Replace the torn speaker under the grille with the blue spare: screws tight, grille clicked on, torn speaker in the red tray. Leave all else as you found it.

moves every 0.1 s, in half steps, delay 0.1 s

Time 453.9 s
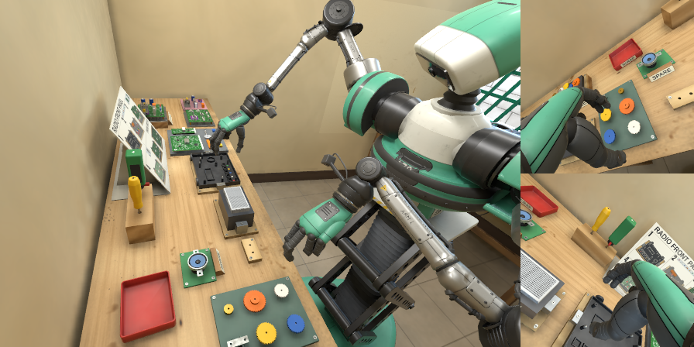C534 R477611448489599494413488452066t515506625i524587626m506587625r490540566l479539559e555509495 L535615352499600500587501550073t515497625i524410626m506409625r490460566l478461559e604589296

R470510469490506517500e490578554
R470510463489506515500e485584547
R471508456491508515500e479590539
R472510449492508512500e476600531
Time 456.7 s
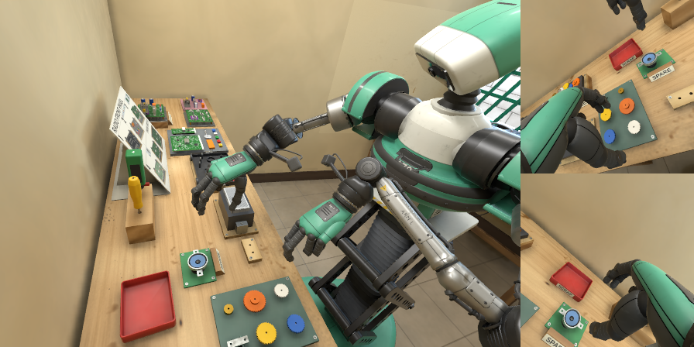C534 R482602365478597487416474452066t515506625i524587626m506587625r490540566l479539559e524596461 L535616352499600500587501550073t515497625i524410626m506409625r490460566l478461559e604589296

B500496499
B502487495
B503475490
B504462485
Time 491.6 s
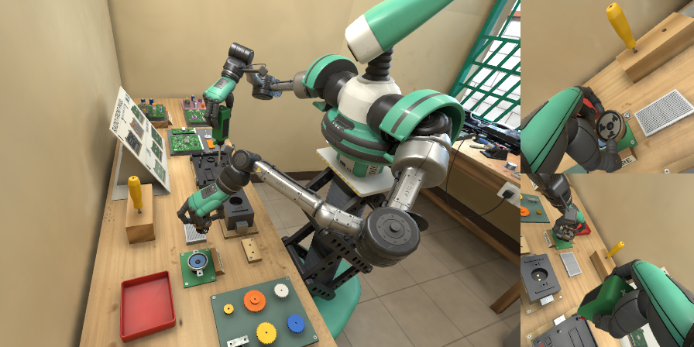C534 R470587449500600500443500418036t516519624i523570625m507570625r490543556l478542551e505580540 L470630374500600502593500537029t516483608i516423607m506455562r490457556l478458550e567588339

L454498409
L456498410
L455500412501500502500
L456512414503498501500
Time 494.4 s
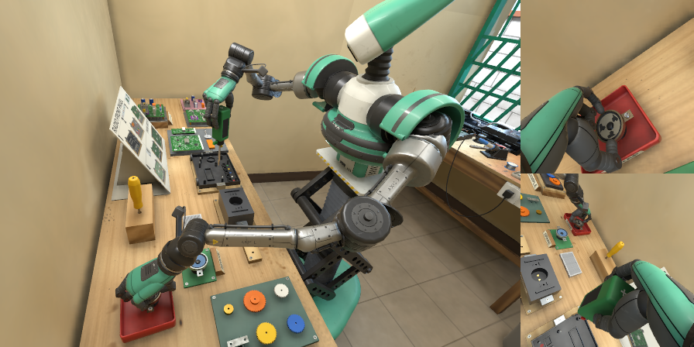C534 R470587449500600500443500418036t515519624i523570625m507570625r490543556l478542551e505580539 L450650334498600504592500538029t516483608i516423607m506455562r490457556l478458550e557588347

hold
hold
L502502499502500499500t501491497i501508498
L502498499t500497499i500503499
Lt500501500i500499500
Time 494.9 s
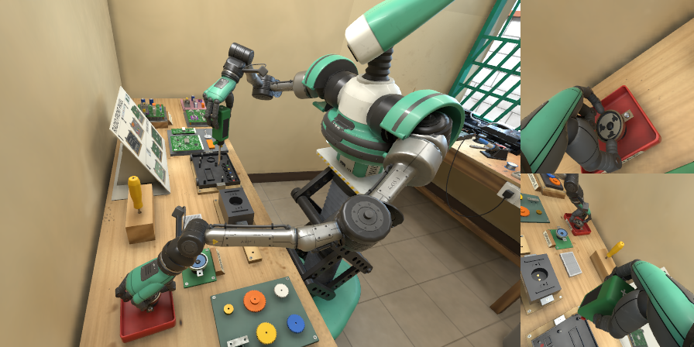C534 R470587449500600500443500418036t515519624i523570625m507570625r490543556l478542551e505580539 L450650334498600504592500538029t516483608i516423607m506455562r490457556l478458550e557588347

L500496500t500502501i500499501
L500494500t500503501i500498502
L500492500t499504503i499497504m500500501
L500484500t499508509i499494510m500501505r500502503l500501501
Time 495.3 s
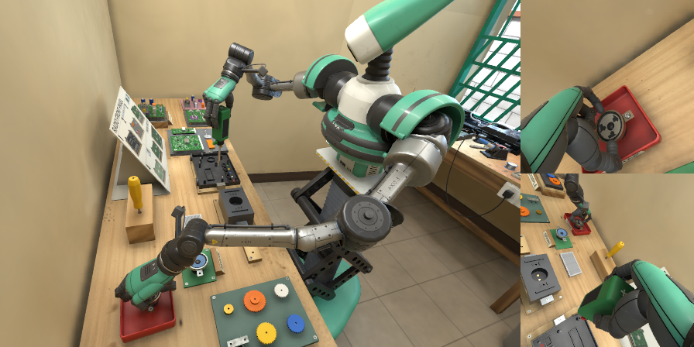C534 R470587449500600500443500418036t515519624i523570625m507570625r490543556l478542551e505580539 L450649334499600505592499538031t516484608i516421608m506455562r490457556l478458550e557588347

L501472502t499506508m500502507r500502506l501502505
Rt504537487 L503460501m500501507r500501504l501503505
L507454506500498500500m500500506r500500502l501501505
L523464525497490499500m500499504r500500502l500500504
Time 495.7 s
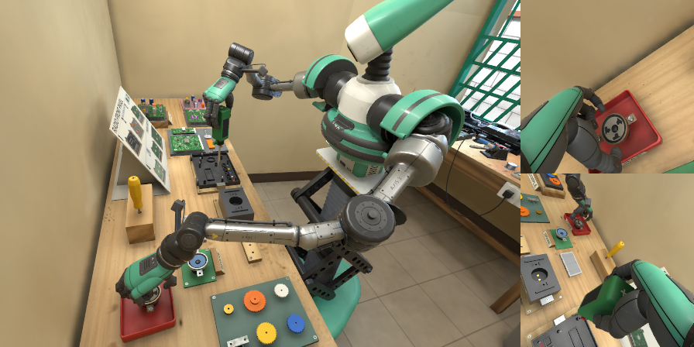C534 R470587449500600500443500418036t515519624i523570625m507570625r490543556l478542551e505580539 L450644334498600505592500538041t515492617i515415618m506457569r490459561l479461555e557586345

L541480548497484499500m500500503
L556494568497478499500r500500502
L564500577497474497500i500499500m500500501r500500502l501500501
L565502579497472497500r500500502l501500501
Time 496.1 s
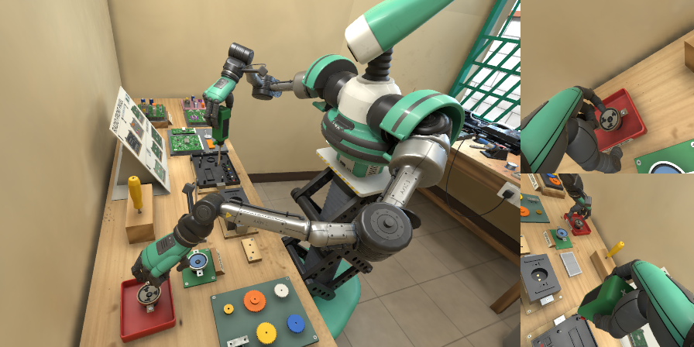C534 R470587449500600500443500418036t516519624i523570625m507570625r490543556l478542551e505580539 L458639344498600503588500548041t515492617i515415618m506457574r490459563l478461558e564587340

L558502573497474497500r500500502e513512499
L544502555498482496500
L530502535499488498500
L514502518
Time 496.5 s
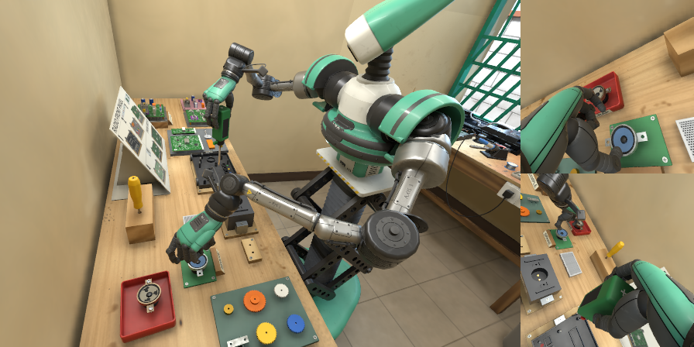C534 R470587449500600500443500418036t516519624i523570625m507570625r490543556l478542551e505580539 L470639359499600500578501563041t515492617i515415618m506457574r490459565l479461559e568590340

L505500507r500501501
hold
hold
L501514497499500498500t500499500i500501500
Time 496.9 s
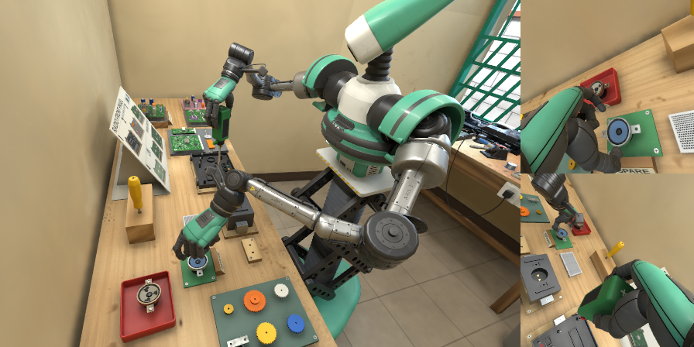C534 R470587449500600500443500418036t516519624i523570625m507570625r490543556l478542551e505580539 L472639361499600500576500565041t515492617i515415618m506457574r490460566l479461559e568591340

L503528497t500495500i500505500m500500499r500500499
L505530496t500499499i500501499m500499500r500499500
L504526498t500497500i500503500m500500499r500500499
L502524499t500495500i500505500m500500497r500500497l500500498
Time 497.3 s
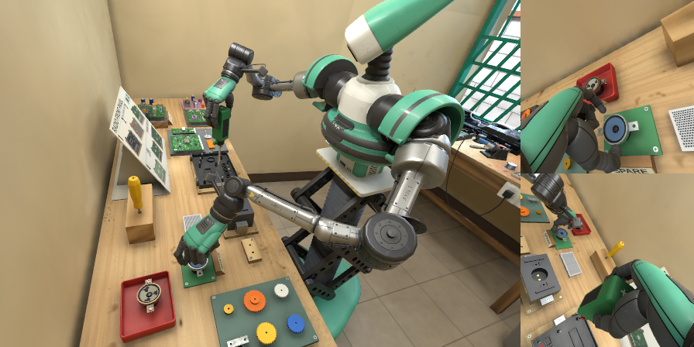C534 R470587449500600500443500418036t516519624i523570625m507570625r490543556l478542551e505580539 L472645360500600500576500565037t515489616i515417618m506456574r490460566l479461559e569592341

L500522500t500502499i500499499m500501500r500500501l500501500
L500518500r500500501l500500501
L501518502i500496498m500500502
Li500498499
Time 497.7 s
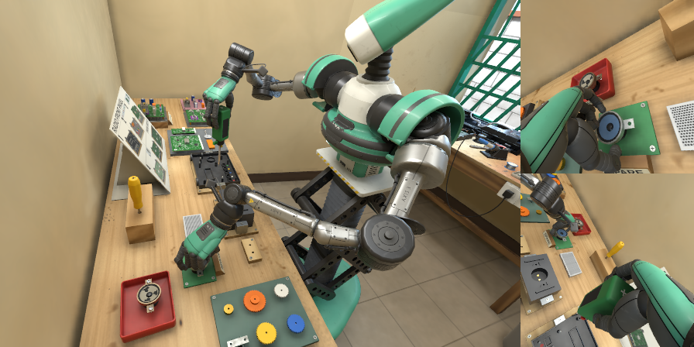C534 R470587449500600500443500418036t516519624i523570625m507570625r490543556l478542551e505580539 L472650360500600500576500565038t515490616i515417617m506457574r490460566l479461559e569594342

L502502499
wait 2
Lt500497496i500503496
Lt500495493i500505493
Lt501495493i501505493
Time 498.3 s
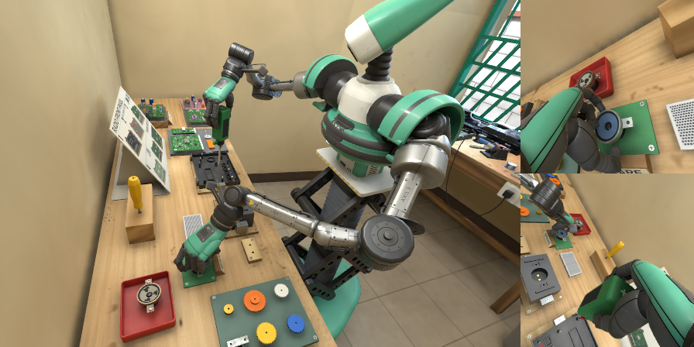C534 R470587449500600500443500418036t516519624i523570625m507570625r490543556l478542551e505580539 L472651360500600500576500565038t515490614i515417615m506457574r490460566l479461560e569595342

Lt501496495i501504496
Lt501496498i500500499
Lt500496500i500504500m500500499l500500499
Lt500493500i501509499m500500497r500500497l500500497
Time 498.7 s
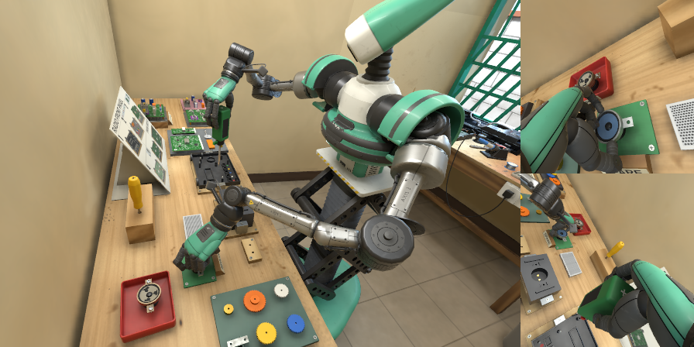C534 R470587449500600500443500418036t516519624i523570625m507570625r490543556l478542551e505580539 L472651360500600500576500565031t516484607i516421608m506457574r490460566l479461560e569595342

Lt500489499i502513497l501500497
Lm500500497r500500497
L500500500t501489498m500500497r500500497l501499498
L500500500m500500497l501500498
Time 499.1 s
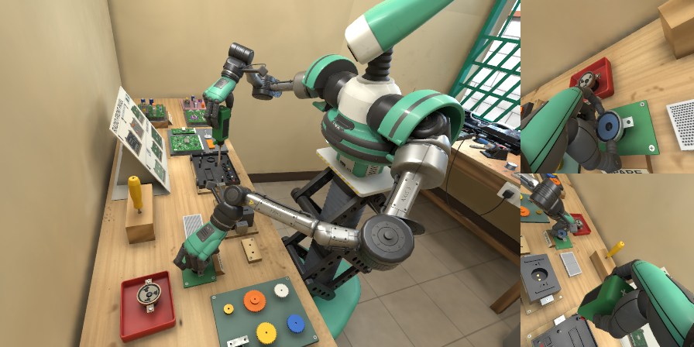C534 R470587449500600500443500418036t516519624i523570625m507570625r490543556l478542551e505580539 L472650360500600500576500565028t515483608i516423608m506456571r490460563l479461557e569595342

L500496500m500500497r500500497l500500498
L500492500m500500497r500500497l500500498
L502484499t501488496i502511496m500500497l500500498
L502476499
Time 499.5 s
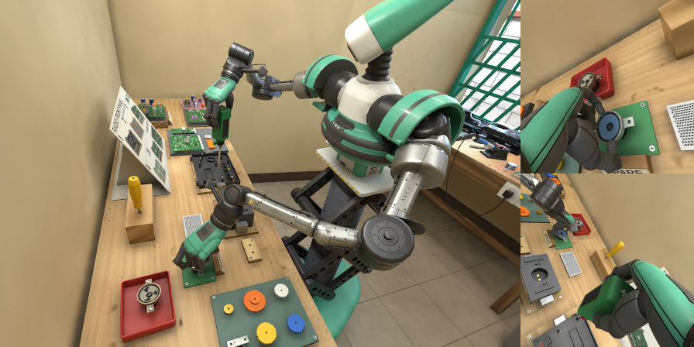C534 R470587449500600500443500418036t516519624i523570625m507570625r490543556l478542551e505580539 L472649360500600500576500565028t516483608i516424609m506456567r490460560l479460554e569594342

L500470500m500500497r500499498l500499498
L501470502
L501480502e496488495
L500492500m500499499r500499499l500499499
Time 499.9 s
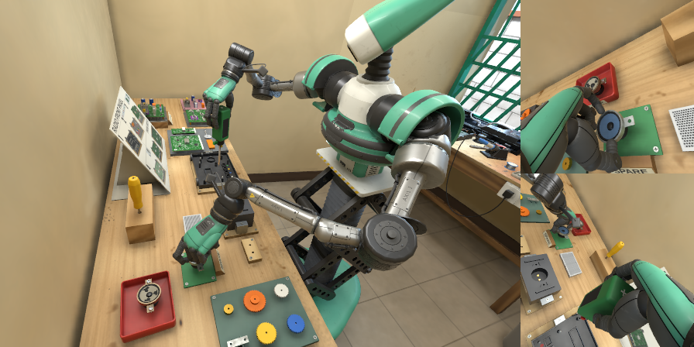C534 R470587449500600500443500418036t516519624i523570625m507570625r490543556l478542551e505580539 L472644360500600500576500565028t516483608i516423609m506456564r490459557l478459552e569593341

hold
hold
L503478507r499498499
L508454519
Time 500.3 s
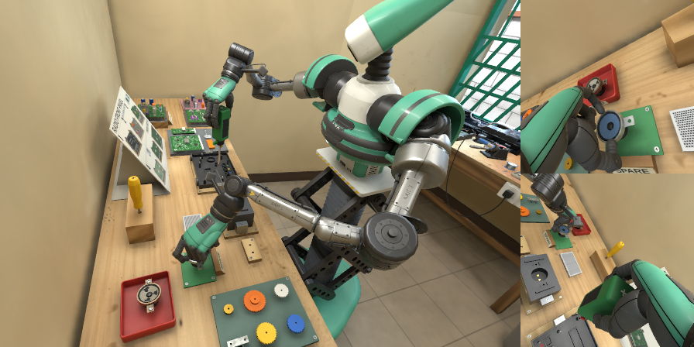C534 R470587449500600500443500418036t516519624i523570625m507570625r490543556l478542551e505580539 L472643360500600500576500565028t516483608i516423609m506455563r490459556l478458551e569592340

L513438531
L516438545
L523450566
L528470584497502499500e475500517
